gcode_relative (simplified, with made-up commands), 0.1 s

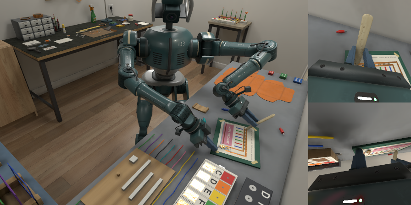R 608 150 23, 21 70 -68, -96 28 0, 0. L 495 361 62, 52 69 -50, 80 -59 0, 23. Base. Camera 1166 -132 635, -82 5 -57, 4 100 3

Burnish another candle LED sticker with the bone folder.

T2 G91 G1 X4.0 Y-1.4 Z-0.1 A0.4 B-0.3 C0.0 S0.0
